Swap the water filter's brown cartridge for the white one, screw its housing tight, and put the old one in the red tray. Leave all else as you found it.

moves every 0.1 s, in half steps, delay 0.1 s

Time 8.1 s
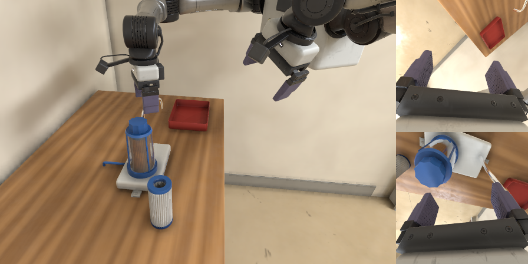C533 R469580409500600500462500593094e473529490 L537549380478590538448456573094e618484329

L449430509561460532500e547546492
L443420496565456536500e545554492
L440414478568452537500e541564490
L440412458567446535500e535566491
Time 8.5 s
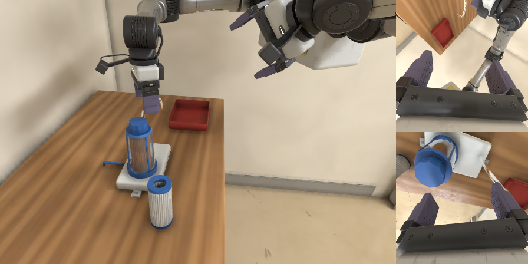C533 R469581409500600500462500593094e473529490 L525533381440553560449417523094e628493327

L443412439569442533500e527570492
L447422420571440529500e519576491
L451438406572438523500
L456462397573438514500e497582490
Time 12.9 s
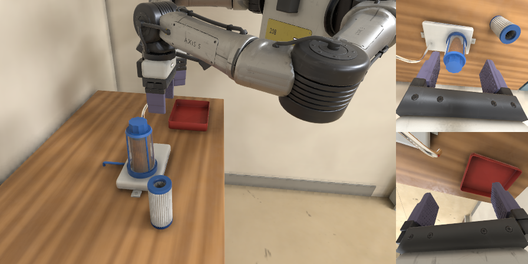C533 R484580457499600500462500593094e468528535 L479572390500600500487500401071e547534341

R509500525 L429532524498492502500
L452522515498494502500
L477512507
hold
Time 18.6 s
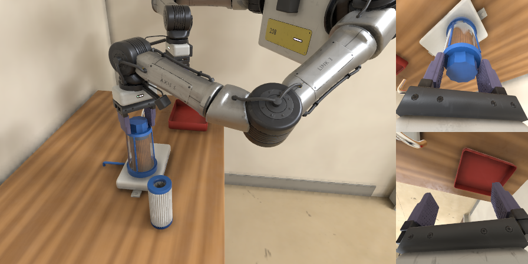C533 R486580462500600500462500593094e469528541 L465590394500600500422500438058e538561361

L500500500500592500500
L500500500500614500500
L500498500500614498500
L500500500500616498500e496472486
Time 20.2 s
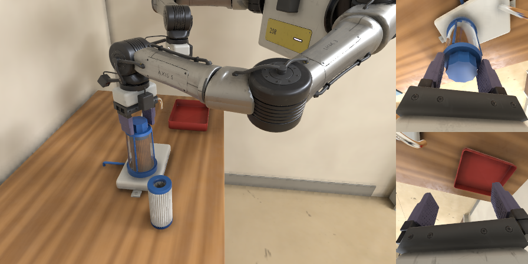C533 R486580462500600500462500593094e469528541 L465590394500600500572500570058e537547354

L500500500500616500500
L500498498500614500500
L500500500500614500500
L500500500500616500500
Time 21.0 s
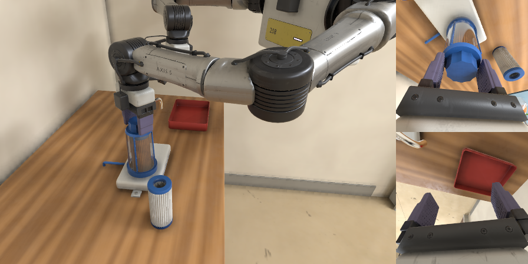C533 R486580462500600500462500593094e469528541 L465590394500600500562500421058e536541353

L500500500500532500460
hold
L500500500500492500460
L500500500500452500490
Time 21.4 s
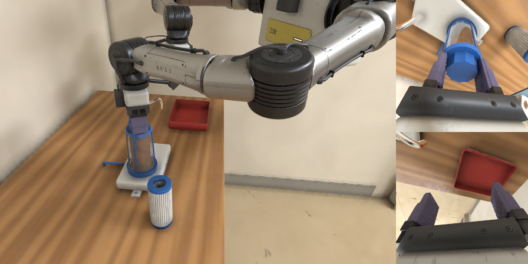C533 R486580462500600500462500593094e469528541 L465590394500600500532500405049e536540353

L500500500500410500490
L500500500500388500490e502506500
L500500500500384500500
L500500500500386500500
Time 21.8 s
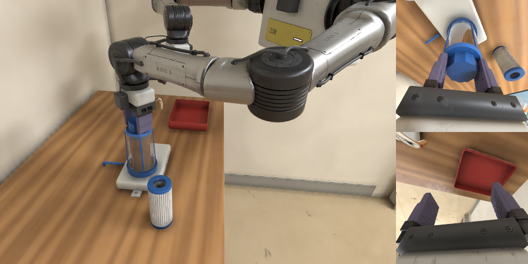C533 R486580462500600500462500593094e469528541 L465590394500600500577500436049e536541353

L500500500500384500500
L500500500500384500500
L500500500500384500500
L500500500500384500500e500508502
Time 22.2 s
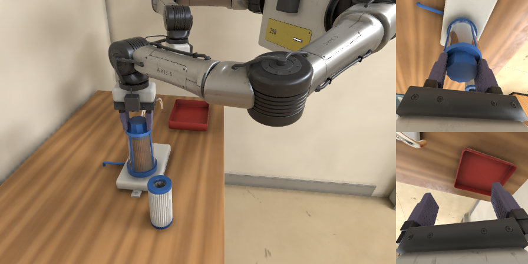C533 R486580462500600500462500593094e469528541 L465590394500600500599500514049e536544354

L500500500500384500500
L500500500500386500500
L500500500500386500500
L500500500500384500500
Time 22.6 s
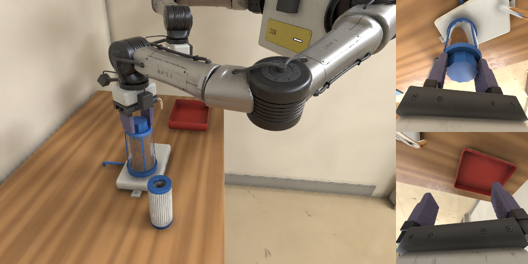C533 R486580462500600500462500593094e469528541 L465590394500600500556500583049e537547354

L500500500500384500500
L500500500500384500500e503512504
L500500500500386500500
L500500500500386500500
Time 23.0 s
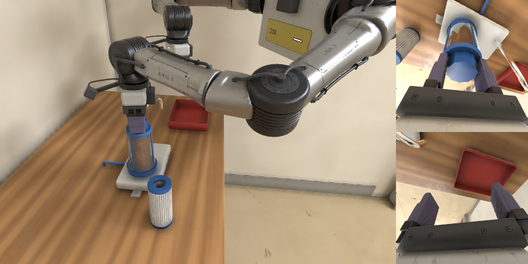C533 R486580462500600500462500593094e469528541 L465590394500600500476500597049e537550356

L500500500500384500500
L500500500500384500500
L500500500500386500500e501516508
L500500500500384500500
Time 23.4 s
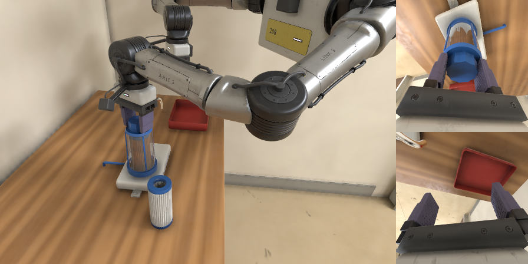C533 R486580462500600500462500593094e469528541 L465590394500600500417500556049e537555358

L500500500500384500500
L500500500500386500500
L500500500500392500510e502518512
L500500500500428500509
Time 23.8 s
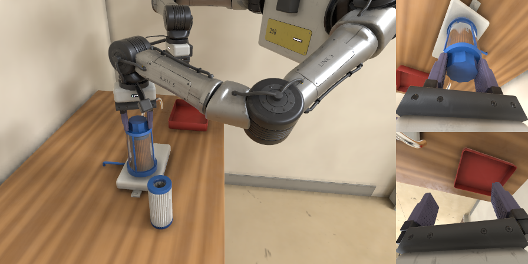C533 R486580462500600500462500593094e469528541 L465590394500600500403500476049e538559360

L500500500500468500500
hold
hold
hold
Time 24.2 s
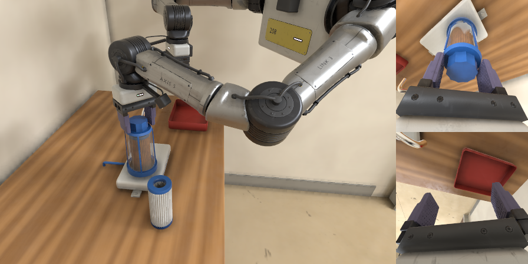C533 R486580462500600500462500593094e469528541 L465590394500600500422500437058e538560361

hold
hold
L500500500500546500500
L500500500500594500500
L500500498500614500500
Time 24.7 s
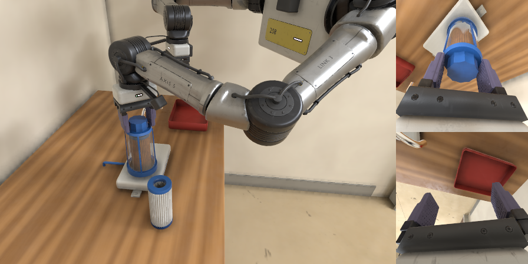C533 R486580462500600500462500593094e469528541 L465590394500600500415500447058e538560361

L500500498500614500500
L500500500500616500500e498474486
L500498500500616500500
L500498500500616500500
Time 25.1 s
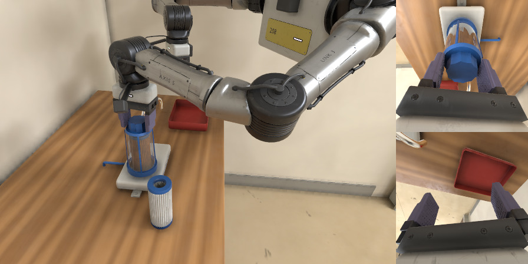C533 R486580462500600500462500593094e469528541 L465590394500600500407500537058e537555358

L500500500500616498500
L500500500500614498500
L500500500502614500500e497478490
L500500500502616500500
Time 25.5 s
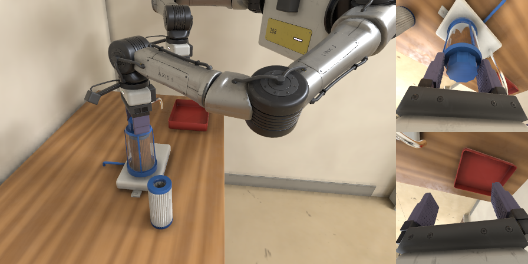C533 R486580462500600500462500593094e469528541 L465589394500600500465500594058e537551356

L500500500500616500500
L500500500500616500500
L500500500500616500500
L500498498500614500500
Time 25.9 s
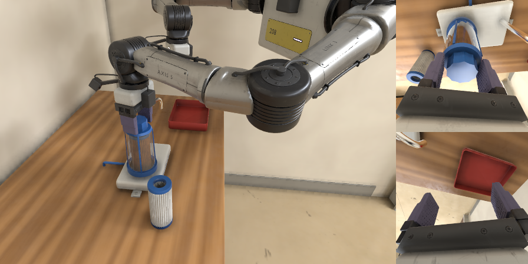C533 R486580462500600500462500593094e469528541 L465590394500600500537500593058e537547355

L500500500500614500500e499480494
L500500500500616500500
L500500500500616500500
L500500500500616500500
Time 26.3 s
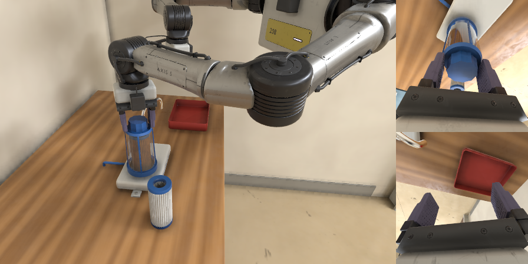C533 R486580462500600500462500593094e469528541 L465590394500600500597500525058e536544354

L500500500500616500500
L500500500500614500500
L500500500500616500500e499484496
L500498500500616500500
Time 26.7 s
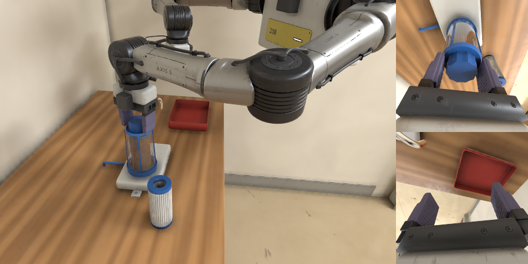C533 R486580462500600500462500593094e469528541 L465590394500600500583500445058e536542353

L500500500500608500460
L500500500500572500460
L500500500500532500460
hold
